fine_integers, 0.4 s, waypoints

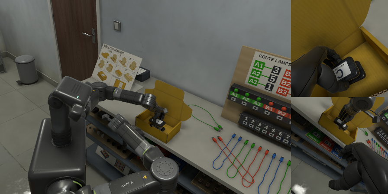R 300 201 977, 1 1 -100, 76 65 1, 71, tips 15 4 124, 21 89 125, 4 90 125, -12 90 122, -27 92 108. L 509 432 911, 0 1 -100, -76 -65 -1, 52, tips 14 -8 124, 21 -75 125, 4 -76 125, -13 -76 122, -27 -72 109. Base. Camera 144 -633 1805, 21 81 -54, 98 -20 7
30000,20145,97743,13155,28464,166,7118,1537,357,12437,2133,8947,12542,385,9003,12501,-1214,9007,12166,-2745,9174,10821,50894,43181,91078,-28481,13065,50,5232,1438,-847,12431,2142,-7523,12534,448,-7635,12504,-1274,-7648,12226,-2740,-7187,10933,0,0,0

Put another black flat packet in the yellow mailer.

29922,20172,97775,13147,28449,180,7096,1527,385,12439,2127,8901,12530,380,9034,12484,-1210,9023,12166,-2736,9179,10818,51175,42695,87995,-28422,13188,-77,3773,1475,-3546,12033,2021,-6111,12233,490,-6830,12301,-1265,-7417,12141,-2743,-7171,10932,-7,1,-2
